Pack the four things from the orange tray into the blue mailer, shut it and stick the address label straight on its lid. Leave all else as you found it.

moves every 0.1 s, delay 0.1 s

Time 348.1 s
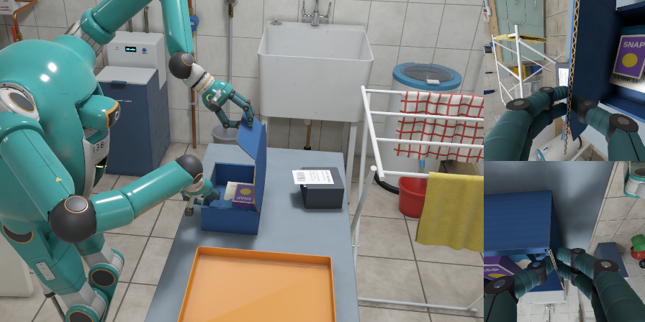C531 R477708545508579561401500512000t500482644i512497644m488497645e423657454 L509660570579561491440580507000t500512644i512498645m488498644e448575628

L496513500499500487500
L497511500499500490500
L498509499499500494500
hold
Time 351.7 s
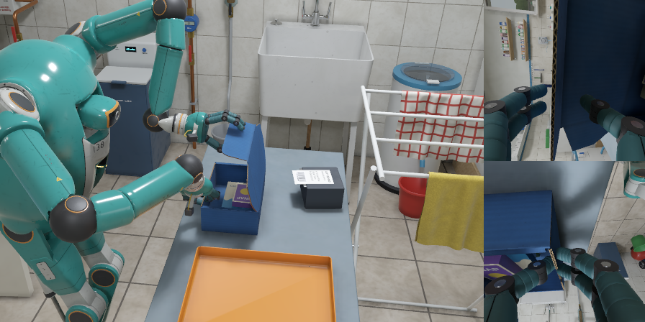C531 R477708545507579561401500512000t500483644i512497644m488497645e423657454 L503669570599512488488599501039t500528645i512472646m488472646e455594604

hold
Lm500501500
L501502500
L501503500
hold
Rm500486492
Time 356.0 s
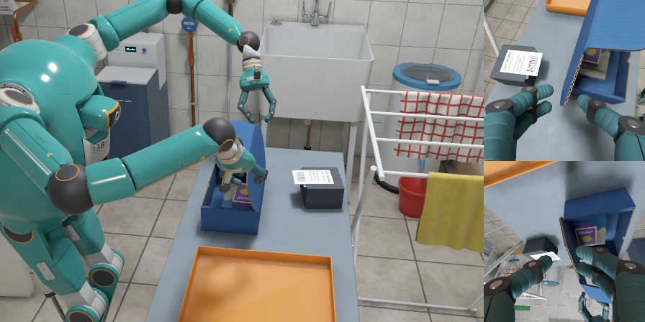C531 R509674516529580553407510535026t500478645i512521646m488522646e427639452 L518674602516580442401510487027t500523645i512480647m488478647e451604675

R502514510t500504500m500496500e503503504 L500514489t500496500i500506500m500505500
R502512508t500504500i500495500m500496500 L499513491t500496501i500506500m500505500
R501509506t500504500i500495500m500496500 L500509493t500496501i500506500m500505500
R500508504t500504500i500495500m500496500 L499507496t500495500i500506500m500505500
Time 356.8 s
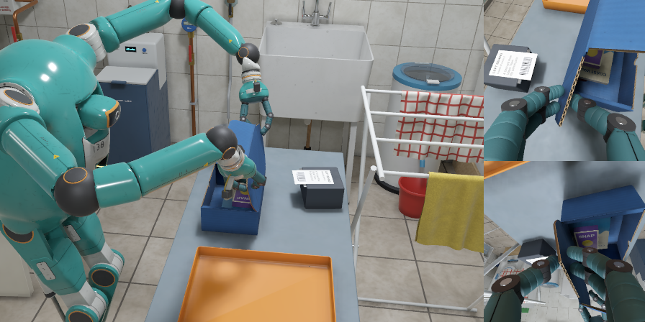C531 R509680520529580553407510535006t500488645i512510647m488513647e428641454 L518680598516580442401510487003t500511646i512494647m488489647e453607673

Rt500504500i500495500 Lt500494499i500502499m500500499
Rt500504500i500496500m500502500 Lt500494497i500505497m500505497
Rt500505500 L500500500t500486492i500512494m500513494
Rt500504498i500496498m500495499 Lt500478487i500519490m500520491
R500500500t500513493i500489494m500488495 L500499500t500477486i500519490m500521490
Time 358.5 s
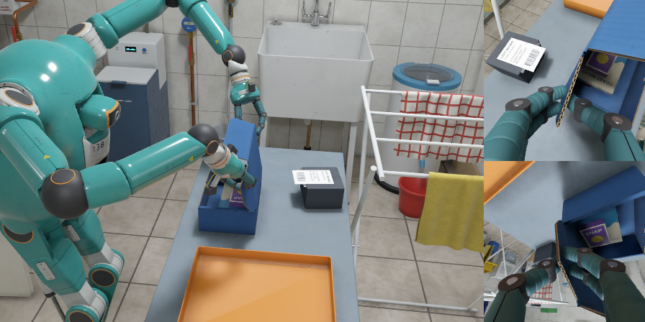C531 R506681521542579544422507562000t500493644i512505646m488511646e423639449 L514681597532579448410508457000t500508645i512497646m488490647e450593669

R498500506501518503500 L496499492499482503500m500521489
R499500506501514502500 L497498493499486503500
R500500506501510502500 L499498494500491502500
R500500506501507501500 L500499495500493502500e500491485
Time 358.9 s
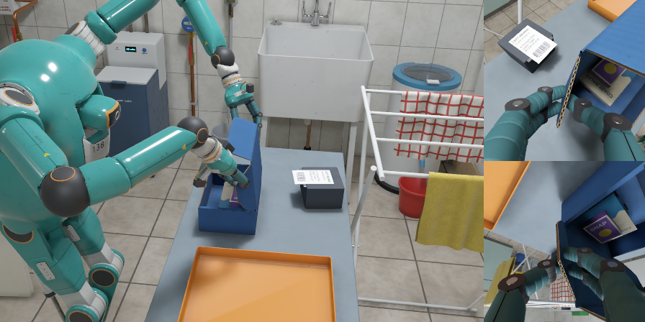C531 R505680523549580535438504578000t500493644i512505646m488510645e424638450 L513680596540580455422503437000t500508644i512496646m488491646e449582656

R500500505500507501500i500480490m500486494 L499499494500494502500e500494489
R500500505500507501500 L499499494500494501500e500495490
R501499506500507502500 L499498493500493501500e500495490
R500500507500508502500 L498498492500491502500e501498494
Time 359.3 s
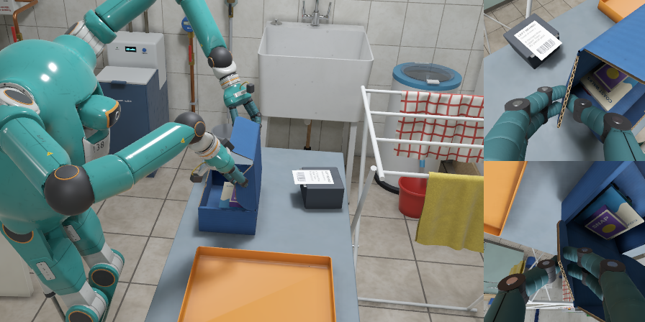C531 R505680524552580530447502585000t500493644i512505646m488509645e426638452 L513680596543581459429502430000t500508644i512496646m488491646e449579652

R500500507501509501500 L498499491500491501500t500479488i500520489m500520490e502503501
R499500507500510501500 L499498491500491501500e504510509
R499500510500512502500 L498499490500487501500e506514511
R499500512500516502500 L497498489499484501500i500522489m500518491e507517511
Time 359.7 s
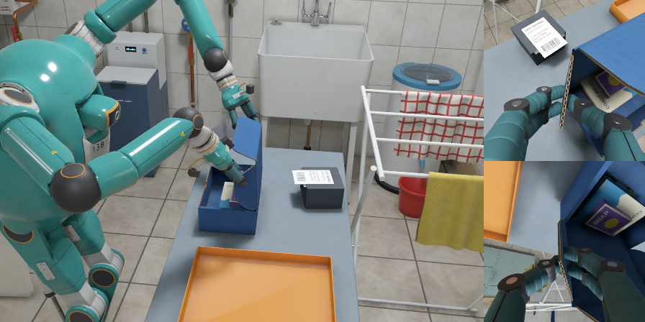C531 R504680525554581522460501592000t500493645i512505646m488508645e429638454 L512680593546582466441501420000t500508644i512495647m488492646e450583655

R498500513500518501500 L496498487499482500500e510520507
R497501513500518500500i500479488m500489495 L496498487500481500500e510514498
R498501514500518499500 L495499487500482499500
R498501514500519499500 L496499485500482498500
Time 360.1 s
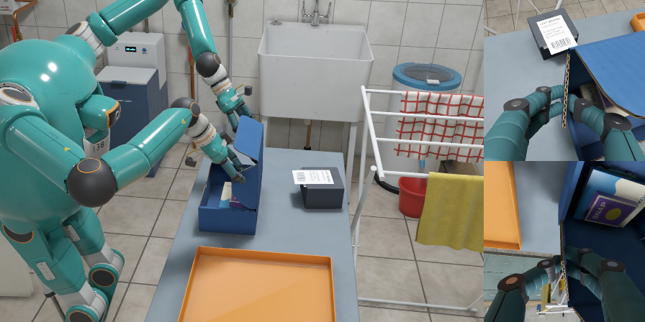C531 R504679529557582508486500599000t500493645i512506647m488507645e435639461 L511680590554582480465500406000t500508644i512494647m488493646e454588655

R496504514499518497500 L493502486499483497500i500524487m500516492
R493505513499516495500i500477488m500491497 L491503487498484495500
R492506511499512494500 L490504489498487494500
R493506508500509495500 L492503491499492494500
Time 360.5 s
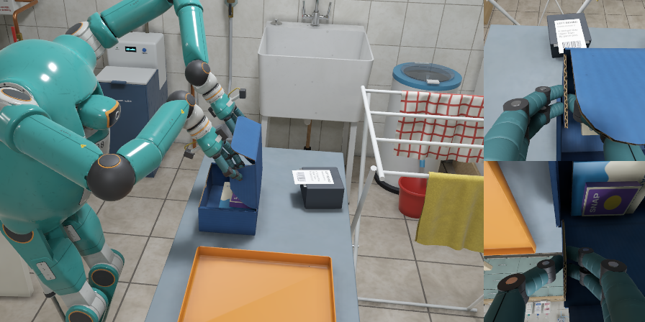C531 R502680534562578492513500599000t500493645i512507647m488506645e441642469 L508681587562578494491499400000t500508645i512493647m488494645e457591647

R496504505500505497500 L495502493500496496500
R498503503 Li500525486m500514493
L499500495
Ri500476486m500493496 L499500495500502501500
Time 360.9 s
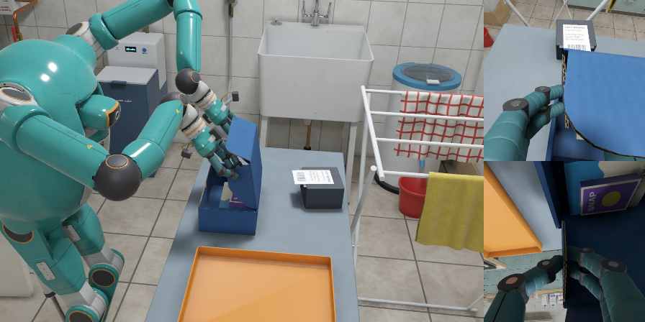C531 R501681535565575488520499598000t500493645i512507647m488506645e442644471 L506682586566575498498499400000t500508645i512493647m488494645e458591644

hold
hold
R494506503499498496500 L494504497500501495500e502502495
R488511503498498490500 L487509498499501490500
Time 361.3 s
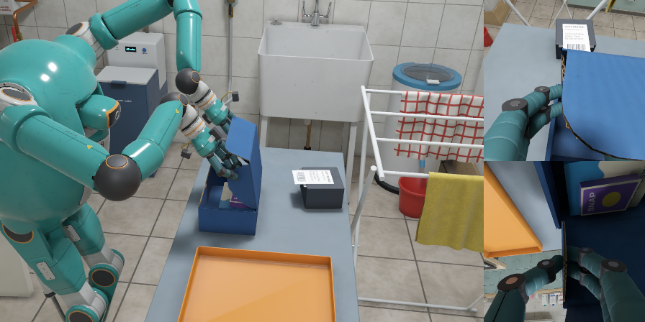C531 R500681535565575488520499598000t500493645i512507647m488506645e441644471 L506682586566575498498499400000t500508645i512493647m488494645e458592643

R483517503497498486500 L482514498499500486500
R482520503497498483500 L480517498499500483500
R483522503497498482500 L481519497498501481500
R485522502497498482500i500475486m500494498 L482519497498502481500
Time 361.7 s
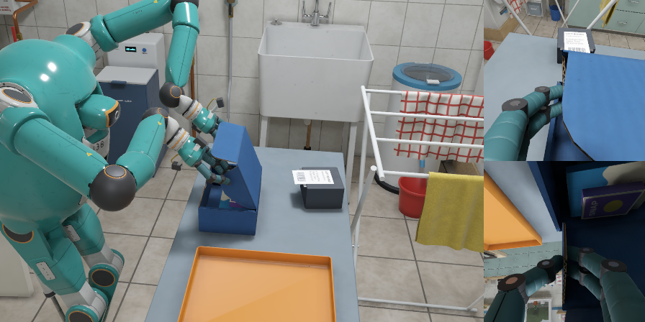C531 R493687535581557487517497598000t500493645i512507647m488506644e438653469 L499687587582558498499498400000t500508645i512493646m488494645e463602637

R488522501496495483500 L484520498500505482500e511535470
R490521500495493485500 L486520499502507484500e505522456
R494516499494493489500 L490515499503507489500e498507449
R497511498495494493500i500474484m500495498 L494509498504507493500e493498453
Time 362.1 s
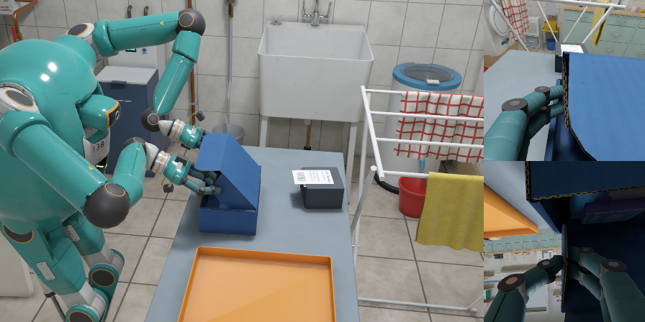C531 R488695535593535490511499599000t500493645i512508647m488506644e434661468 L494694587593535492492499400000t500508645i512493646m488495645e466612621

R499506500496496497500 L498504498503504496500m500513494e494497471
L499502497501502499500e497499488
hold
hold
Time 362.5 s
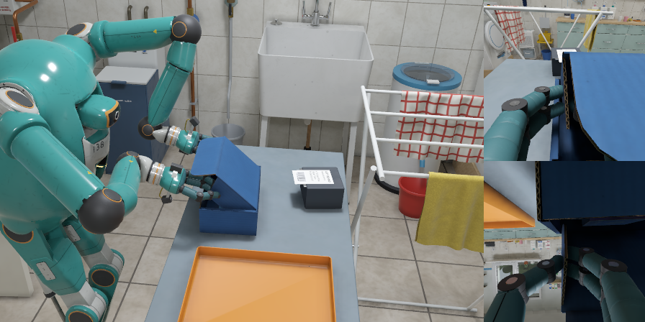C531 R487696535595530493507502600000t500493645i512507647m488506645e433661467 L493695588595530489488502401000t500508645i512493646m488495646e464611613

R501502500t500520488i500476486m500496499 L500501498
R501502499t500510496i500488495m500498500 L500501499
R501502498t500499500i500501500m500501500 L500501500
R501502498t500498500i500502500m500501500 L500501500
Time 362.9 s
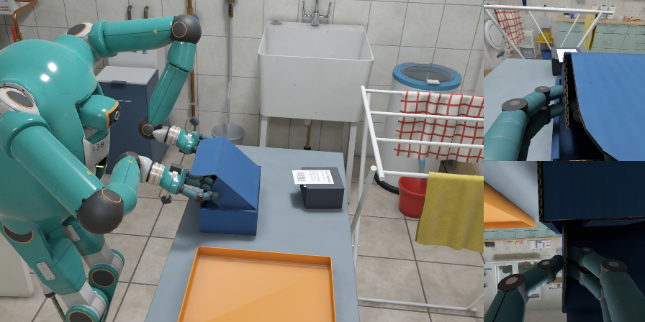C531 R487696534595530493506502600000t500492645i512508647m488507645e432661466 L493695588595531489488502401000t500508645i512494646m488495646e464611614

R501501497t500497500i500503500m500503500
R499501497t500497500i500504500m500504500
R489501499t500491500i500511500m500510501
R478503500500499500500t500480499i500518499m500519501
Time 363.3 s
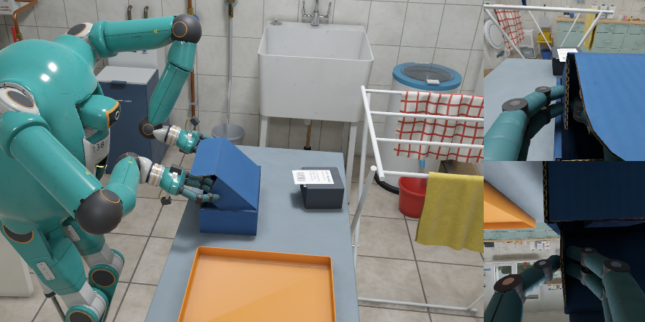C531 R486696533595531493506503600006t500488645i512512647m488510645e431661465 L493696589594531489488502401000t500508645i512494646m488494646e464611614

R471503501500498500500t500476500i500523499m500526501
R471503497t500474500i500526499m500529500e494508498
R480501484500505501500t500474500i500527499m500529500e493503494
R491500469500511502500t500481500i500521500e490498488
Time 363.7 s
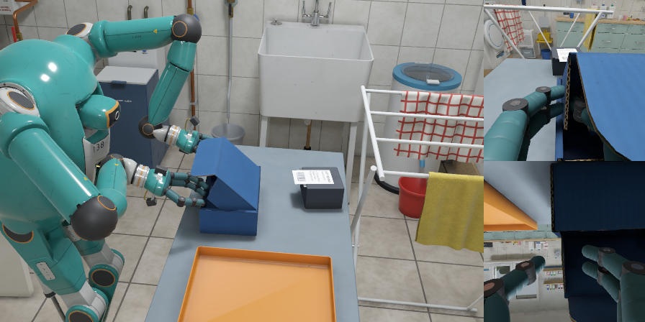C531 R475697533595531494505502600061t500460645i512538647m488539647e428664463 L493696588594531489488502401000t500508645i512494646m488494646e464611614

R498499460501514503500e487494484
R500499459501515504500e487492483 L500501499
R502496464502515505500t500498500e491492487
R504492471504514505500e496491491
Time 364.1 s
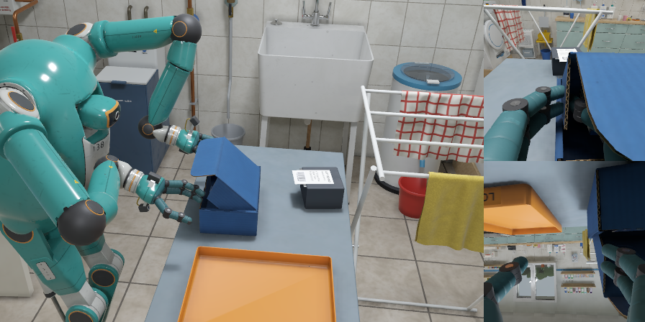C531 R473697516590536476525502597092t500445645i512554647m488554647e423661456 L493695588594531489488502401000t500508645i512494646m488494646e464611614

R508488480506514507500e503491497
R512483489507514508500e509490503
R514480495508514509500
R513480500509513509500e515489511
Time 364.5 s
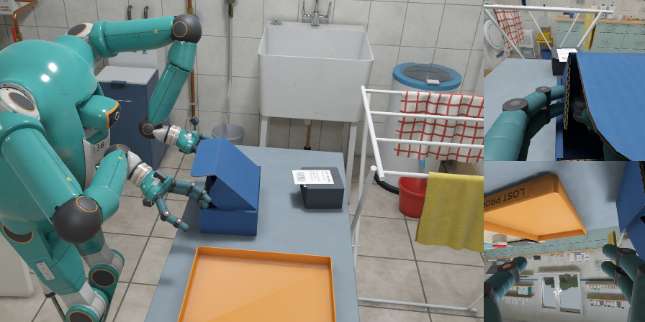C531 R477691508579548462545497589093t500444645i512554647m488554646e426657457 L493695588594531489488502401000t500508645i512494646m488494646e464611614

R513480504510513509500e522475512
R513480506510513509500e525464514
R512480508509513509500e524464515
R511481511509513510500e520470516
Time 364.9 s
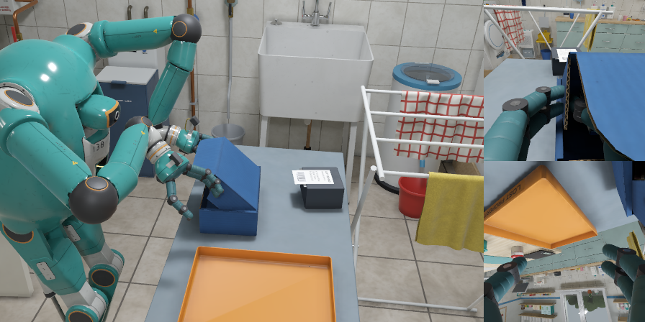C531 R482683509564563456562492578093t500444645i512554647m488554646e435644462 L493695588595531489488502401000t500508645i512494646m488494646e464611614

R511482513510513510500e518474517
R510482514510513509500e515476518
R509486515510513509500e514481518
R509487517509513509500e513483519
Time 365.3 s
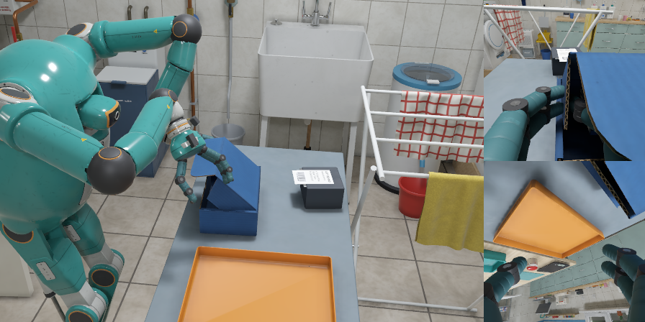C531 R486676515546577455577491563093t500444645i512554647m488554646e443634470 L493695588594531489488502401000t500508645i512494646m488494646e464611614

R508491518509512509500e512486520
R507491519510512509500e510485519
R507495519510513509500e509485518
R506497520509513509500e509486519
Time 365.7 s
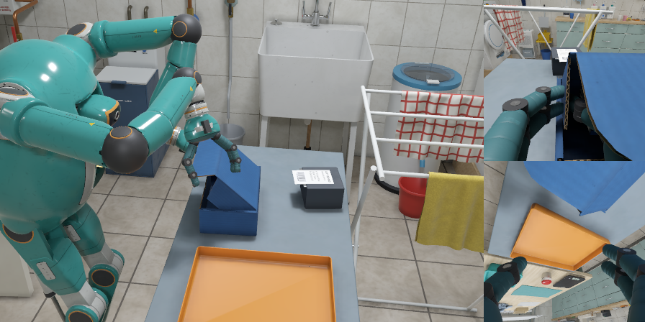C531 R489672523526588460589494546093t500444645i512554647m488554646e447628479 L493695588595531489488502401000t500508645i512494646m488494646e464611614

R505499521510512509500e508488519
R505500521510512509500e507489518
R505501522510513509500e506490518
R504503522509513509500e506493518
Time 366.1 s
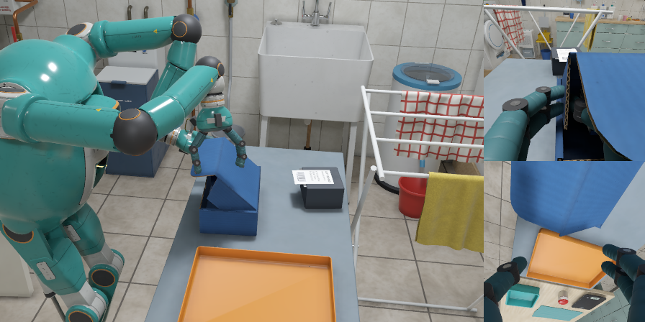C531 R491672532507595470596502528093t500444645i512554647m488554646e451623487 L493696588595531489488502401000t500508645i512494646m488494646e464611614

R504503522509513508500e505494518
R504504522510513508500e504495517
R504504523510513509500e504495517
R504505523510512509500e504498517
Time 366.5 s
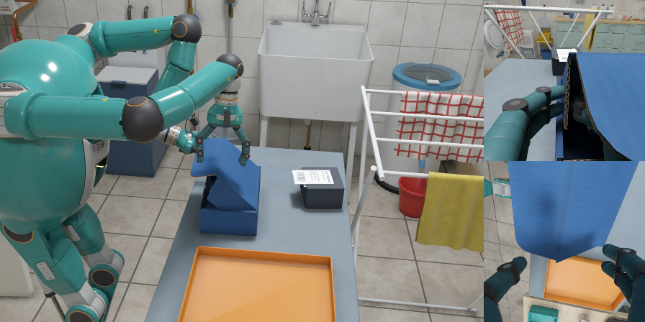C531 R493673542490598484599512509093t500444645i512554647m488554646e453620495 L493695588595531489488502401000t500508645i512494646m488494646e464611614

R504507524509512508500e505505517
R505506525508511507500e504508518 Lt500477486i500523488
R503511523506508505500e504511518
R502511519
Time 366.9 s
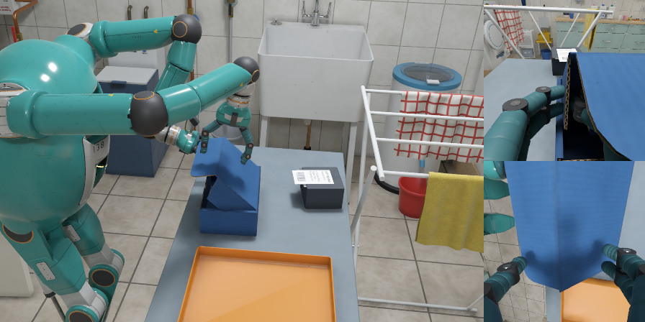C531 R494676553476597500597523495093t500444645i512554647m488554646e455623503 L493696588594531489488502401000t500508645i512494646m488494646e464611614

R500508511
R500505503500500500500
hold
hold
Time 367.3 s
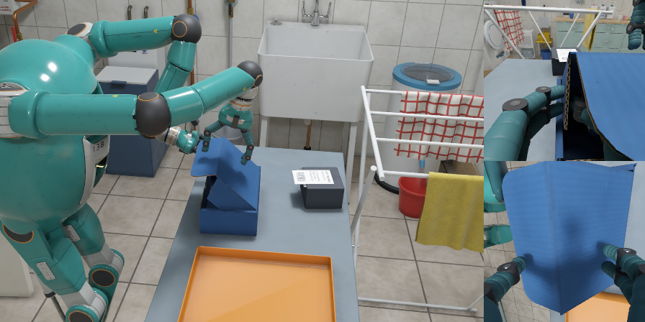C531 R495679557476597501597524493093t500444645i512554647m488554646e455625505 L493695588595531489488502401000t500508645i512494646m488494646e464611614

R501502499 Lt500482491i500518492m500510495
R502504498 L500500499t500494498i500506498m500504499
R503505498500499500500 Lt500501500i500499500m500499500
R502504499 Lt500502500i500498500m500498500
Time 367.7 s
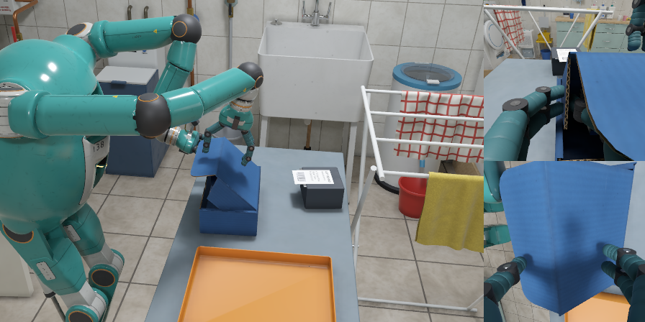C531 R495680557476597501597524494093t500444645i512554647m488554646e455625505 L493695588594531489488502401000t500509646i512494647m488493646e464611614

R501502499 L501501500t500503499i500497499m500497499
L499501500t500504499i500497499m500496499
L490501500500499500500t500512500i500486500m500487500e499504493
R500500500 L480501500t500512501m500487501e499508489
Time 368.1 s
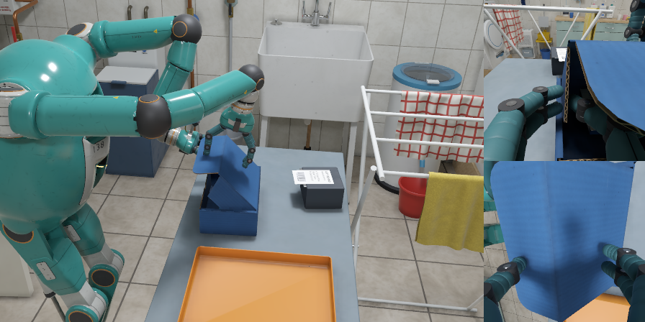C531 R495681556476597501597524494093t500444645i512554647m488554646e455626505 L492696588594531489488502401007t500513645i512490646m488489646e464612613

L474503500500498500500e500513488
L472504502500497500500e498514483
L477503508500496500500m500498500e495508480
L484501514500494501500e495502484
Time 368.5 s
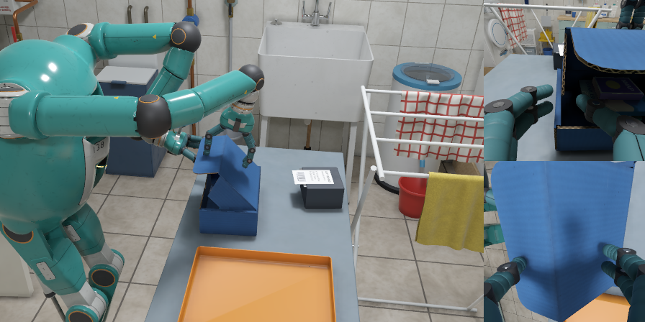C531 R496681556476597501597524494093t500444645i512554647m488554646e455626505 L482697589595531492491502400029t500524646i512478647m488478647e463616606

L493500524500490502500e498496494
L500500533500487503500e503495509
L504499536500486503500e505494521
L504500535500487503500e506494524
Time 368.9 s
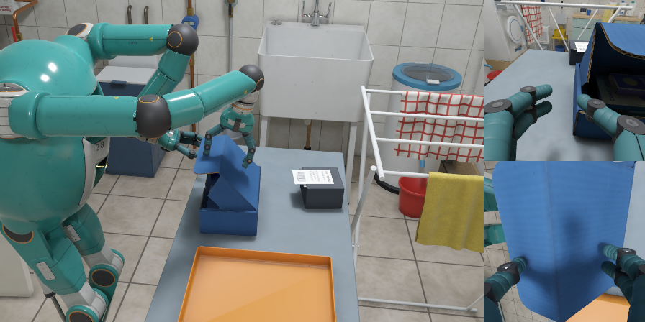C531 R495681556476597501597524494093t500444645i512554647m488554646e455626505 L479697601594534506506502400030t500524646i512477647m488477646e464614609

L503500529500489503500e504494520
L502500521500492502500
L502499510500496501500
L501500503
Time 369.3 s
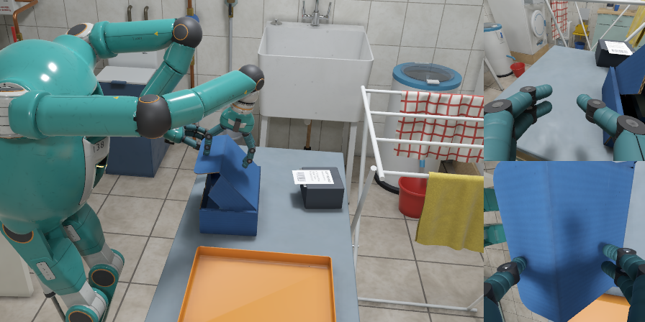C531 R495681556476597501597524494093t500444645i512554647m488554646e455626505 L480697612591537519520502402030t500524646i512477647m488477646e465612615

hold
hold
R499505500t500510500i500492500m500491500 L505499499496498500500
R498511500t500513500i500489500m500488500 L510498499492495501500
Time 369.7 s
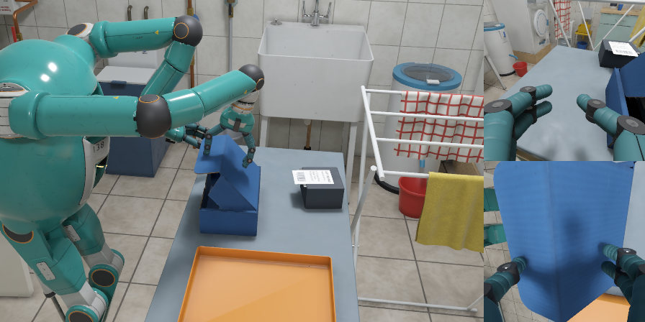C531 R495681556476597501597524494090t500446645i512553647m488553646e455626505 L481697612590538520521500402030t500524646i512477647m488477646e465612616

R498513500t500512500i500488500m500488500 L515498499489493501500
R498513500t500496500i500488500m500489500 L518497499486493501500
R499512500500500498500t500498500i500499500m500499500 L520497499485492501500
R498511500500500496500t500501500m500501500 L520497499485492502500
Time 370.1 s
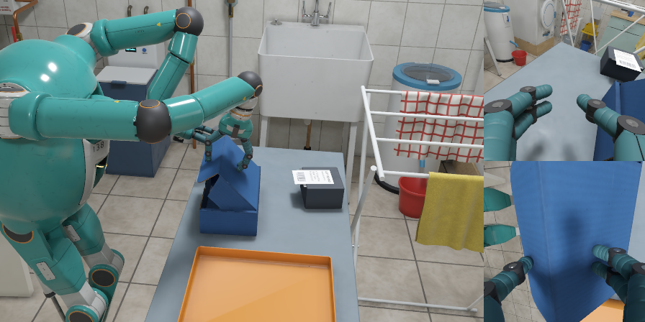C531 R494686556477597501597523494074t500449646i512540647m488540646e455629504 L488696612587543522532482407030t500524646i512477647m488477646e465607626

R498510500500500492500t500509500i500498500m500497500 L519497499485492502500
R498509500500500490500i500495500m500494500 L519496499484492502500e496490523
R498508500499500489500i500494500 L520497499484492502500
R498508500499500489500i500495500m500494500 L520497499485492502500
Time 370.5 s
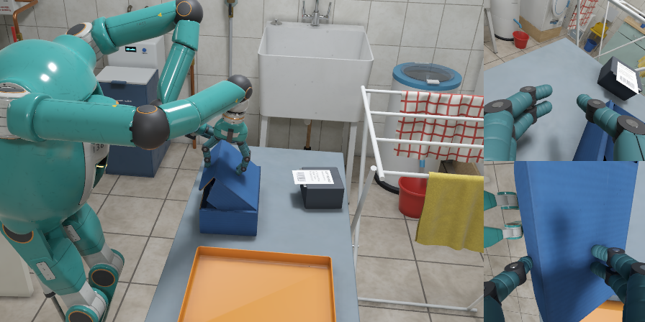C531 R494690556491600501599509494068t500453646i512539647m488539646e454629498 L496695611583551521544462418030t500524646i512477647m488477646e464603636

R499508500499500490500t500506500i500495500m500494500 L520497500485492501500
R500508500500500491500t500507500i500495500e498497490 L520497500485492501500
R500506500500500493500t500507500m500496500 L519497499485492502500
R501504500500500495500t500507500 L519497499484492502500
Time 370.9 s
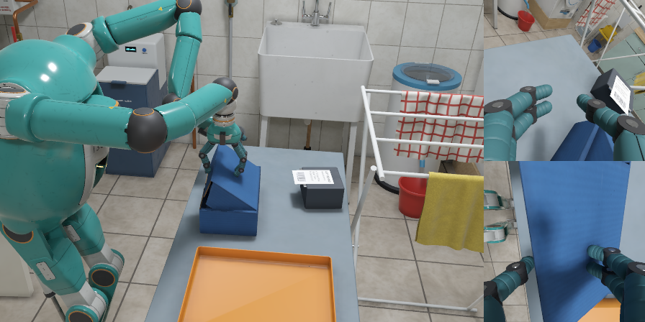C531 R493692557504600500600496495062t500456646i512535647m488534646e453628494 L505694611580558519554447435030t500524646i512477647m488477646e462602646

R501503500500500497500 L520497500484492502500e495498517
L520497500485492501500
L520496499485492501500
L519498499485492502500
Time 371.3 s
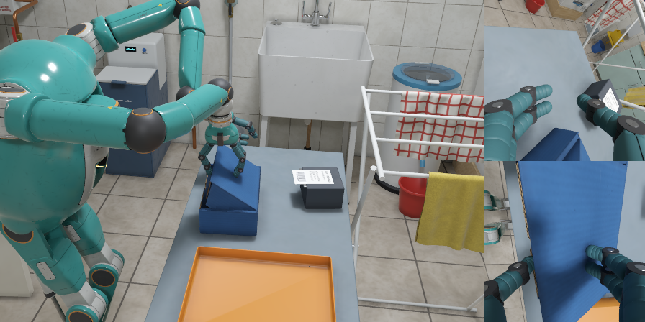C531 R494692557506600500600494495059t500457646i512534647m488533646e453628493 L513692610576563515562435456030t500524646i512477647m488477646e461602653

L519498500485492502500
L518498500486492501500
L514498500489494501500
L510499500492496501500
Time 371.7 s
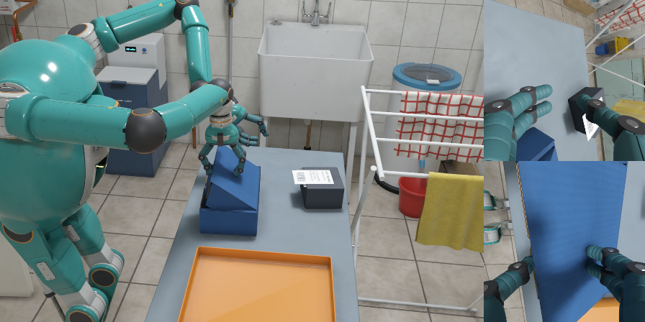C531 R494692557506600500600494495059t500457646i512534647m488533646e453628493 L520692610573567510568430477030t500524646i512477647m488477646e460605658

L505499500
hold
L501500499
hold
R501502500
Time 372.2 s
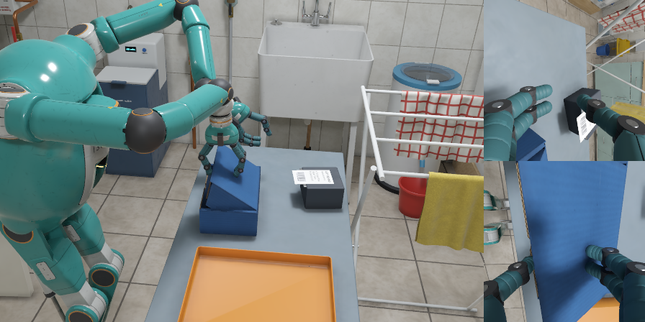C531 R494692557506600500600494495059t500457646i512534647m488533646e453628493 L521691610573568509568430480030t500524646i512477647m488477646e460605659

R499506500500500496500
R497510500499500491500
R496511499499500489500
R496511499499501489500
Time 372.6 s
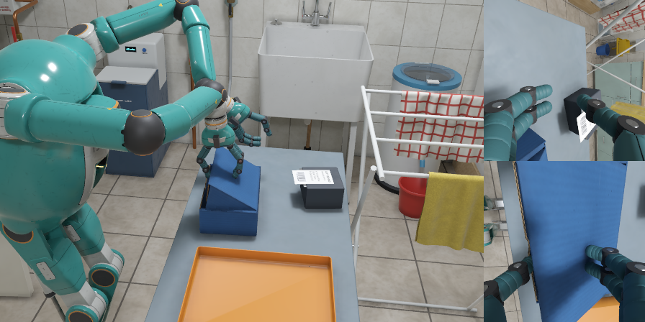C531 R492695557517599499598483495059t500457646i512534647m488533646e452629491 L521691610573568509568430480030t500524646i512477647m488477646e460605659

R497511499499501490500
R497511499500500491500t500507499i500496499m500496499
R499508499
hold
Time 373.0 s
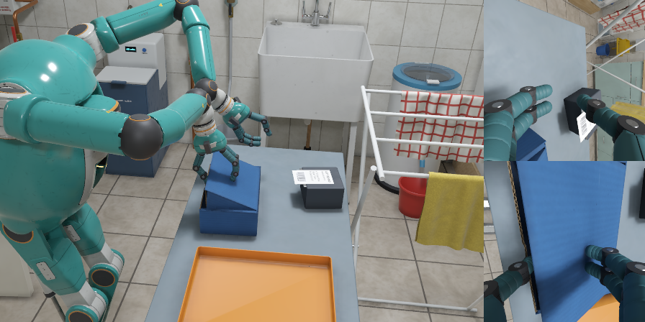C531 R491698557529596499596471495057t500459645i512533646m488533646e451630488 L521691610573568509568430480030t500524646i512477647m488477646e460605659

Rm500496500
hold
Rt500504500i500498500m500497500
R499502500500500505500t500501500i500499500m500499500
R497503500500500509500t500499500i500501500m500501500
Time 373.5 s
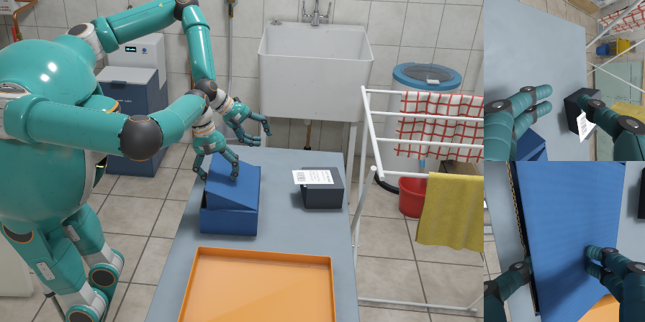C531 R491698557528596499596472495057t500459645i512533646m488533646e451630489 L521691610573568509568430480030t500524646i512477647m488477646e460605659

R496504500500500511500t500498500i500502500m500502500
R495505500500500511500t500498500i500502500m500502500
R495505500500500510500t500498500i500502500m500502500
R495504500500500509500t500492500i500512500m500512500
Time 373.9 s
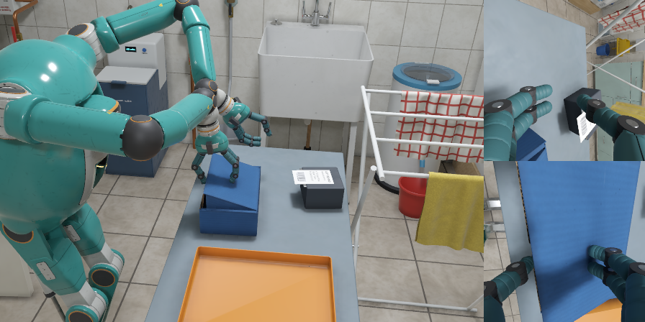C531 R489699557515599499599485495065t500455645i512538646m488538646e452631490 L521692610573568509568430480030t500524646i512477647m488477646e460605659

R494504500501500508500t500495500i500513500m500513500
R495504500501500508500t500498500i500513500m500513500
R497505500500500508500t500501500m500509500
R498505500500500508500i500504500
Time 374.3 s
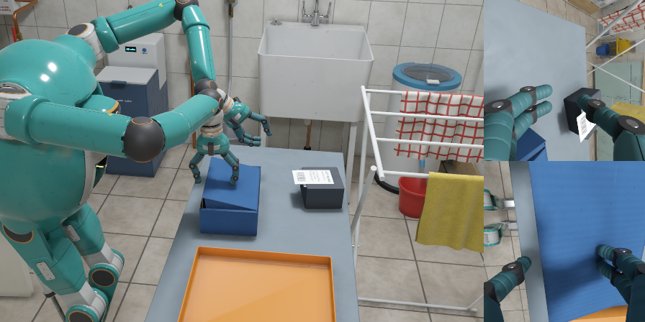C531 R487700557504600500600496495084t500450645i512551646m488551646e452633491 L521691610573568509568430480030t500524646i512477647m488477646e460605659

R499505500500500508500m500502500
R500504500500500508500i500500501m500499500 L500500500
R500505500500500506500i500498501m500498501
R499507500i500497501m500497501
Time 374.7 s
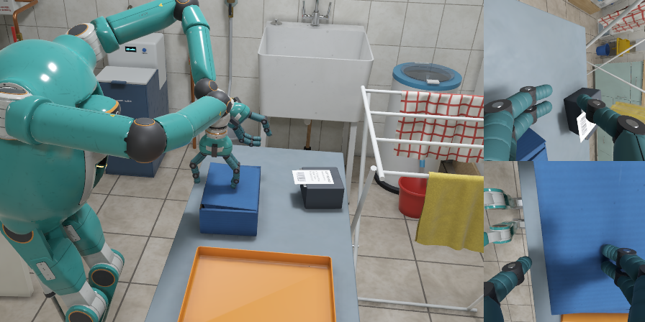C531 R487701557494600500600506494085t500451645i512553646m488553646e453634494 L521691610573568509568430480030t500524646i512477647m488477646e460605659

R499508500500500502500i500496500m500496500
R499508500m500495500
R498508500i500495500m500494500
R500500500500500500500i500495501m500494501 L500500500
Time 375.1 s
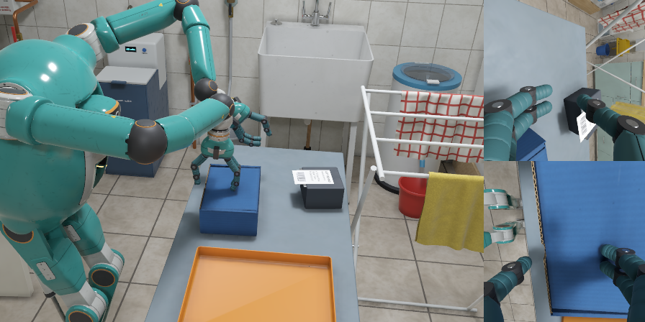C531 R487703557494600500600506494084t500451645i512552646m488552646e453635494 L521691610573568509568430480030t500524646i512477647m488477646e459605659

R499500500500500502500i500494501m500494501
R499500500m500495501
Ri500498500m500498500
Rm500499500
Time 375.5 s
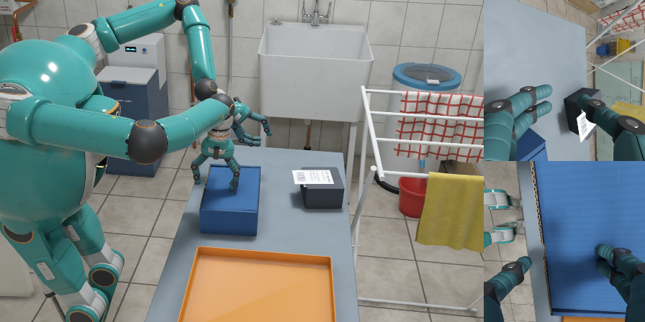C531 R487703557493600500600507494079t500451645i512547647m488547647e453635494 L521691610573568509568430480030t500524646i512477647m488477646e460605659

hold
Ri500498500m500498500
R499492499500500501500t500505500i500495500m500495500 L503501495499499501500
R499479498 L508503486498499502500
R506475485i500495500m500495500 L514504476497498503500
